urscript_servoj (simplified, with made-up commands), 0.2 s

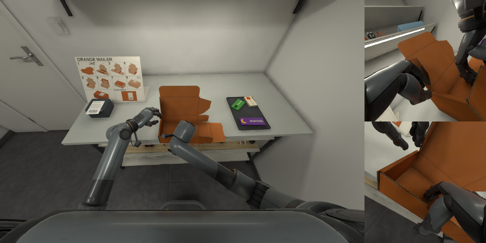R joints 16 15 -53 107 -5 -88 60, 471 2 844, -10 0 -99, 99 -2 -10, 78, tips 17 0 123, 28 93 125, 6 94 124, -17 94 121. L joints -9 17 -8 121 55 -40 -37, 545 134 928, 50 -40 -77, -60 48 -64, 14, tips 17 -31 124, 25 -61 124, 6 -62 125, -14 -63 121. Torso joints 697. Base. Head 0 52. Camera 121 0 1445, 62 0 -79, 0 -100 0
right: servoj([0.2706, 0.2618, -0.9166, 1.8670, -0.0939, -1.5273, 1.0409])
right: rq_move(49)
right: set_thumb([0.017, 0.000, 0.123])
right: set_index([0.028, 0.093, 0.125])
right: set_middle([0.006, 0.094, 0.124])
right: set_ring([-0.017, 0.094, 0.121])
left: servoj([-0.1524, 0.2991, -0.1469, 2.1109, 0.9654, -0.7045, -0.6530])
left: rq_move(218)
left: set_thumb([0.017, -0.031, 0.124])
left: set_index([0.025, -0.061, 0.124])
left: set_middle([0.006, -0.062, 0.125])
left: set_ring([-0.014, -0.063, 0.121])
set_torso([0.697])
set_base([0.000, 0.000, 0.0000])
set_head([-0.0013, 0.9079])

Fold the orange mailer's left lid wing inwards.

right: servoj([0.2744, 0.2573, -0.9062, 1.8406, -0.0607, -1.5202, 1.0297])
right: rq_move(32)
right: set_thumb([0.017, 0.000, 0.124])
right: set_index([0.028, 0.094, 0.125])
right: set_middle([0.006, 0.107, 0.125])
left: servoj([-0.0599, 0.4400, -0.0828, 2.0110, 1.2863, -0.7772, -0.8048])
left: rq_move(216)
left: set_thumb([0.017, -0.032, 0.124])
left: set_index([0.025, -0.063, 0.124])
left: set_middle([0.006, -0.063, 0.125])
set_base([0.000, 0.000, -0.0004])
set_head([-0.0019, 0.9069])
